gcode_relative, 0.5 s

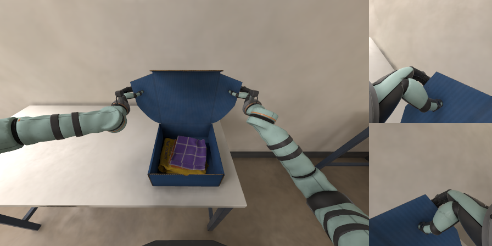R 658 -223 323, 78 62 -4, 63 -78 0, 35, tips 13 15 104, 18 63 105, 4 63 105. L 657 209 323, 79 -62 -3, -62 -79 0, 35, tips 13 -15 104, 17 -63 105, 4 -63 105. Base. Head 0 35. Camera 144 0 584, 75 0 -67, 0 -100 0

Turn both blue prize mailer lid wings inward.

T1 G91 G1 X-20.6 Y3.8 Z-1.3 A-0.1 B0.0 C-12.8 S35.4
T2 G91 G1 X-21.0 Y-4.1 Z-1.1 A0.0 B0.1 C12.9 S35.4
